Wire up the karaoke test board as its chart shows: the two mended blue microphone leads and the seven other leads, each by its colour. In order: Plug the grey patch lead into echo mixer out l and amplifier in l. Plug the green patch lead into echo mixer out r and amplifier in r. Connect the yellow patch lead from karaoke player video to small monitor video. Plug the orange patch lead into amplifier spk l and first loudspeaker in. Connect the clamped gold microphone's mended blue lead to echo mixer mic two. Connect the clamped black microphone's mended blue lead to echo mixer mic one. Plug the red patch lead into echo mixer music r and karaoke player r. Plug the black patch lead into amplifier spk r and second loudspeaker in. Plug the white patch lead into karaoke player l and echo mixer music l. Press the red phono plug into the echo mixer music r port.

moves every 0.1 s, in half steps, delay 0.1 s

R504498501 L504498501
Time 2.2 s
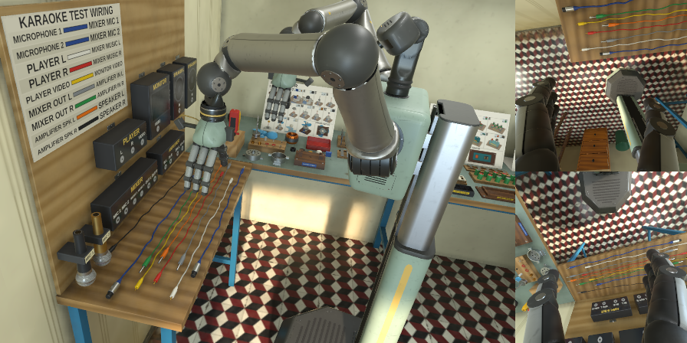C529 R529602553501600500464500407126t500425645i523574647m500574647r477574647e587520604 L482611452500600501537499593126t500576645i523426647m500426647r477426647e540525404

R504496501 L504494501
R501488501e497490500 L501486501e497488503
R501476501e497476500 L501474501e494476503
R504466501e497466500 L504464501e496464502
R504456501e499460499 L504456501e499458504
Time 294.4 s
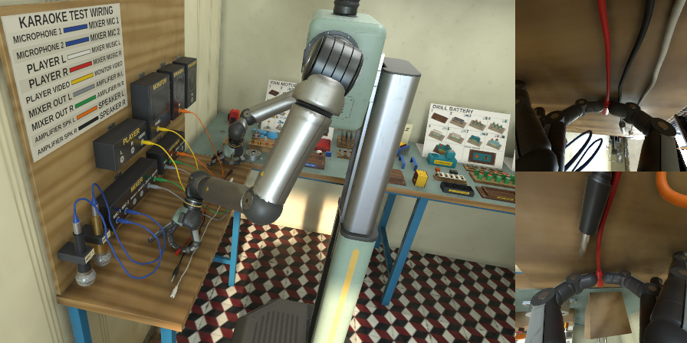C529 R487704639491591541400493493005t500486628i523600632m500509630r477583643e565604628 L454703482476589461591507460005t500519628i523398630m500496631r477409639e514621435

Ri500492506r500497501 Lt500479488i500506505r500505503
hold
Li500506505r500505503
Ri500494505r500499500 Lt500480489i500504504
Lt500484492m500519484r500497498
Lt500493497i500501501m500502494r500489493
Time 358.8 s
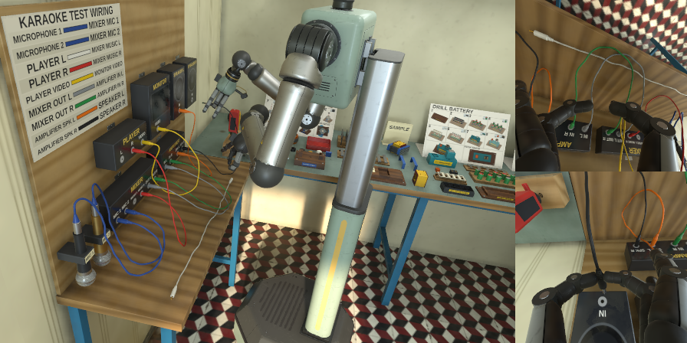C529 R465631632459591511482503402006t500486629i523577645m500510632r477578645e563624609 L487666564460591493517500401020t500520629i523398629m500482630r477397629e519622481

R496494499t500509494m500485490r500496502
R501496499i500499500r500499500
Ri500501499r500502499
hold
hold
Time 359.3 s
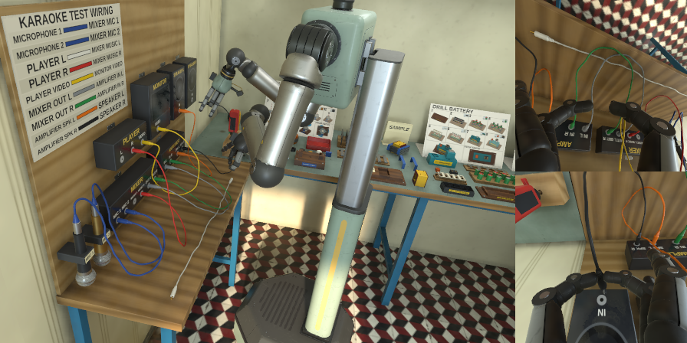C529 R463631633462592510482504402006t500486629i523575646m500510632r477575646e558623609 L488666564460591493517500401020t500520629i523398629m500482630r477397629e519622481

Ri500502499
R504498504 L503498503
hold
hold
L503500500
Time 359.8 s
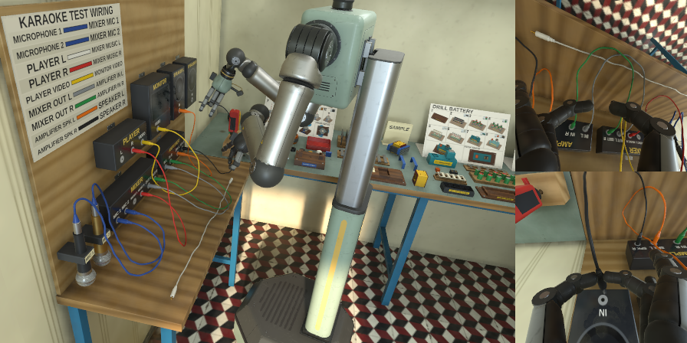C529 R463631633462592510482504402006t500486629i523577645m500510632r477576646e558623609 L488665565460591493517500401020t500520629i523398629m500482630r477397629e519622481

hold
hold
hold
hold
hold
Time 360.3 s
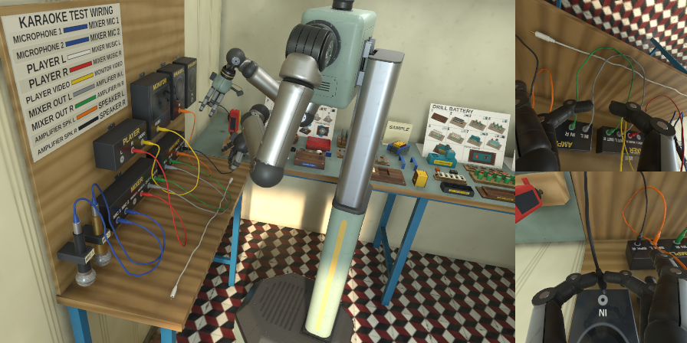C529 R463631633462592510482504402006t500486629i523577645m500510632r477576646e558623609 L488666565460591493517500401020t500520629i523398629m500482630r477397629e519622481

hold
hold
R496496502499504499500
R489492503497506497500
R486488503497508497500
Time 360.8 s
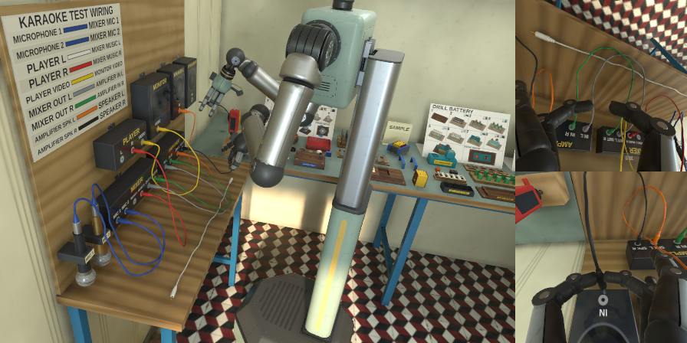C529 R462631633462592511481503402006t500486629i523577645m500510632r477576646e557623610 L488666565460591493517500401020t500520629i523398629m500482630r477397629e519622481

R483486504496508499500
R482492502497506497500
R482498502499504499500
R483502504
R485500505
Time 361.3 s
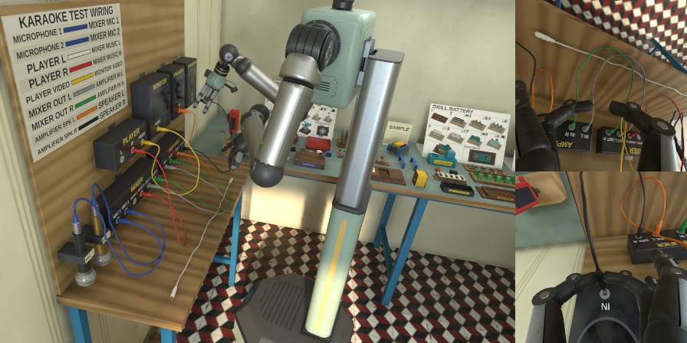C529 R457629634465593510475501403006t500486629i523577645m500510632r477576646e551621612 L488666565460591493517500401020t500520629i523398629m500482630r477397629e519622481

R486500503
R485498502
R485498502
R486498503
R485498502t500511493m500482488r500501500
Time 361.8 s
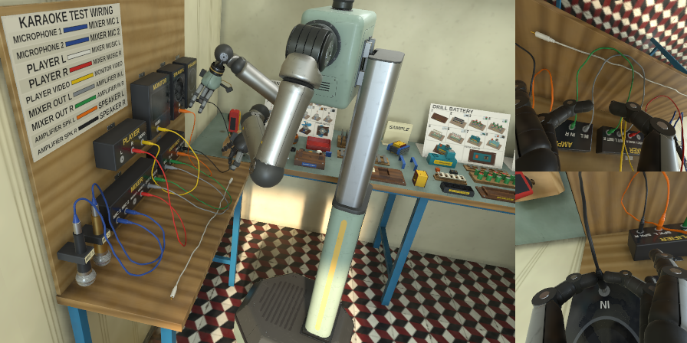C529 R452629635465593510475501403007t500486629i523577645m500510632r477576646e548619614 L488666565460591493517500401020t500520629i523398629m500482630r477397629e519622481

R485498502t500513492m500479486
R487498502500498500500t500515490m500477483
R487498502499496501500t500516489m500475481
R487498502499496501500t500518488m500472478
R485498502501494501500t500518487m500471477
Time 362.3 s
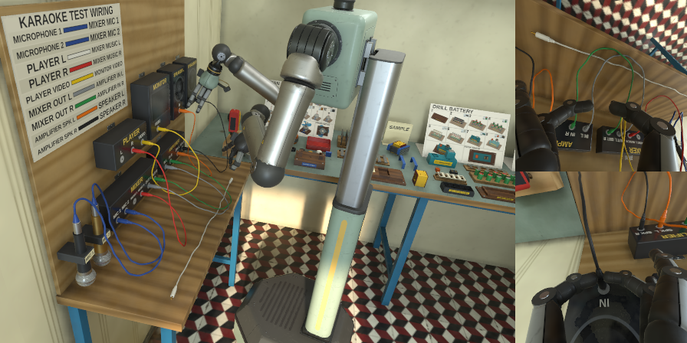C529 R450630636465593509476501403006t500486629i523577645m500510632r477577645e546618615 L488665565459591493517500401020t500520629i523398629m500482630r477397629e519622481

R482496502501494501500
R485496502
R486496501499498501500
R489494500
hold
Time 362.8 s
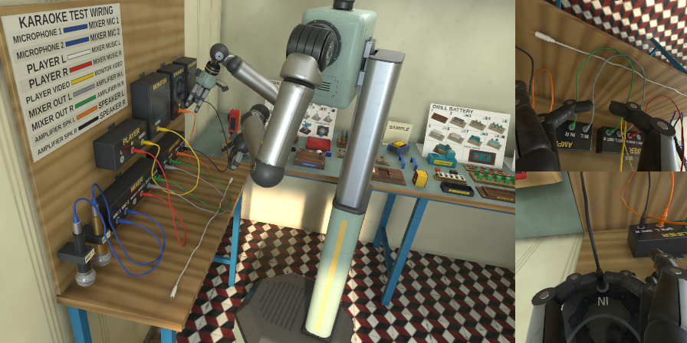C529 R447630636465593508479501402006t500486629i523577645m500510632r477577645e544617615 L488666565460591493517500401020t500520629i523398629m500482630r477397629e519622481

hold
hold
R493494499 L503502494500496500500t500499500m500501501
R496496499t500514491m500477483 L505504488500492500500
R497496497t500505497m500491495 L509508478500486500500m500501500
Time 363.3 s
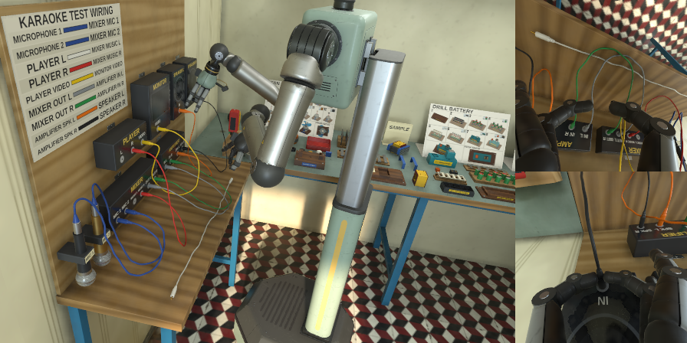C529 R447630636465593508479501402006t500486629i523577645m500510632r477577645e544617615 L488666564460591493518500402020t500520629i523398629m500482630r477397629e519622481

R500498497t500499500m500499500 L513512471501482501500
Rm500501500 L514514464501476501500
Rt500499500 L515516457501472501500
Rt500499500m500501500 L518518454501468501500
R504498498t500499500i500503499m500502500r500503499 L519518452502466504500
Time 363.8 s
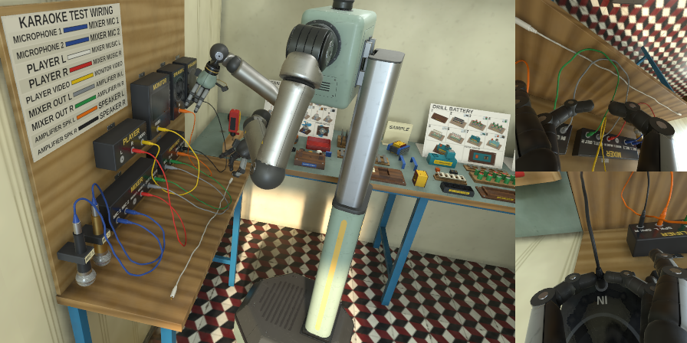C529 R447629636464593508480501402009t500485629i523577645m500512632r477577645e544617614 L491669556461591486537501407018t500519629i523398629m500483631r477397629e519620476

R510490498t500495500i500506497m500506499r500506497 L518520451502466504500
R520480496t500493500i500515492m500506499r500514492 L516520450501466501500
R537478493501500501500t500496500i500517490m500504499r500514492e520510494 L516520450501466501500
R553484489503500506500t500499500r500514491e542520493 L515520451500466503500
R572504487502500510500t500502500i500510493r500511492e572532484 L515518454500468503500
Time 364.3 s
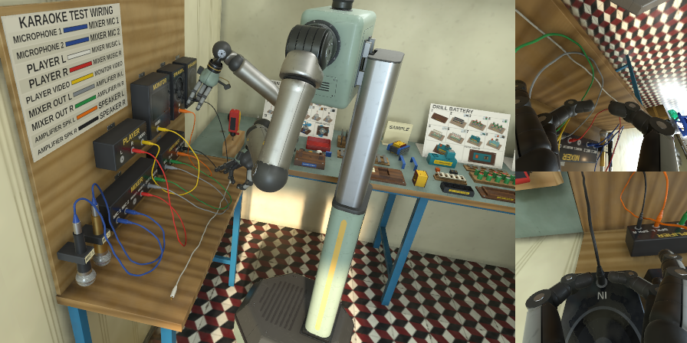C529 R451626635464593508480501402021t500479629i523590638m500517631r477589639e546618613 L495675542466591475565504424018t500519629i523398629m500483631r477397629e520617467

R587522485502500513500i500508494r500505496 L514516458501470501500
R594532486502506513500 L513514466501474501500
R594538486502514513500r500504496 L510512471500480503500
R586540487500522508500i500501499r500504496 L506508479500486503500
R575540490497530503500 L504504487500490500500
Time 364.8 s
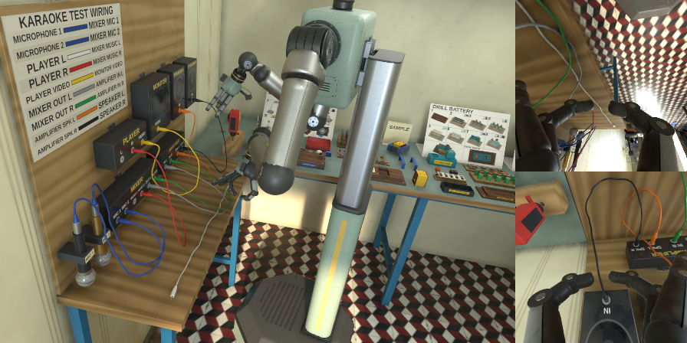C529 R474632631454588513474501403019t500481629i523602630m500518631r477599632e575627611 L499680531471590468583506444018t500519629i523398629m500483631r477397629e523615461

R565540492496534502500r500502498 L503502494
R558538493496536502500
R553536492496536502500i500502498
R551536492494536500500r500505495
R549534494494536500500
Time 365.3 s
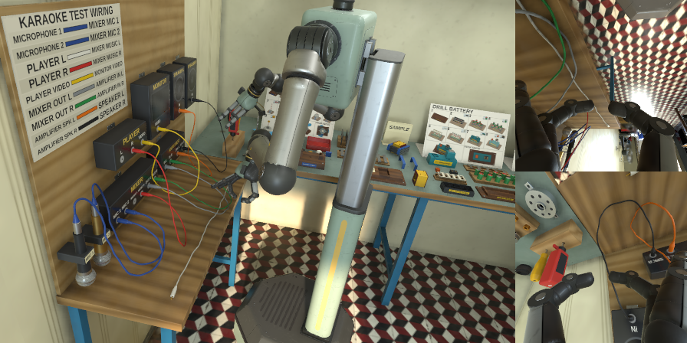C529 R491643629458587526445498416019t500481629i523601631m500518631r477597634e595623639 L499681529473590466585506448018t500519629i523398629m500483631r477397629e524615460

R548536492497536500500
R546536494497536500500
R544536494494536500500m500499499
R542534495494536500500
R544536494497536500500
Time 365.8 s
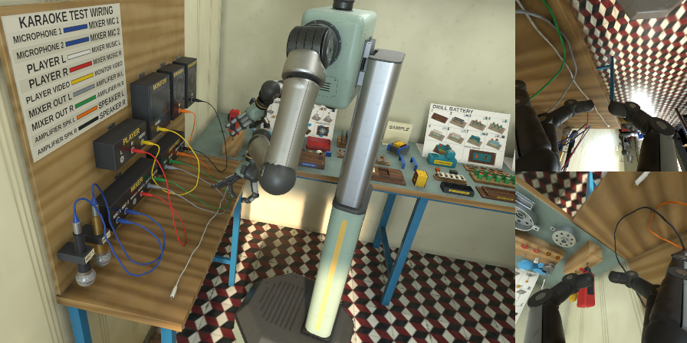C529 R504653628468588536420496440019t500481629i523601631m500518631r477598633e597616654 L499681529473590466585506447018t500519629i523398629m500483631r477397629e524615460

R544536494497536500500
R541534494497536500500
R541536494497536500500
R542536495497536500500
R542534495496536499500
